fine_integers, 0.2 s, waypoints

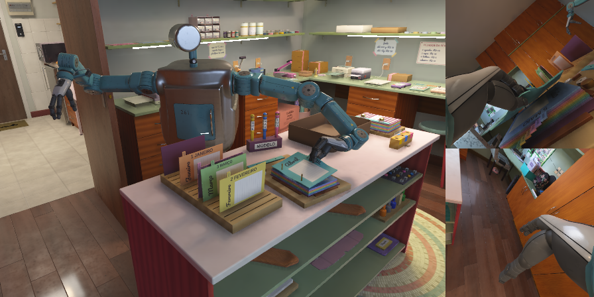R 432 -477 1049, 0 0 -100, 100 0 0, 96, tips 15 -12 123, 21 106 124, 4 106 125. L 456 541 892, 50 -60 -63, -41 48 -78, 0, tips 15 -41 124, 21 -54 125, 4 -54 125. Base. Camera 1563 395 1385, -91 -17 -38, -17 99 -3
43187,-47694,104881,22194,22222,-16,9600,1501,-1200,12308,2122,10562,12426,403,10632,12533,45562,54067,89232,-8944,24432,-11656,0,1517,-4072,12443,2069,-5381,12539,402,-5431,12489,0,0,0

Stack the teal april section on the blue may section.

43185,-47694,104880,22194,22222,-16,9600,1500,-1198,12309,2123,10560,12426,403,10630,12534,45630,53975,87835,-9128,25020,-10726,0,1637,-5242,12044,2092,-4600,12248,423,-5070,12328,5,-8,-6
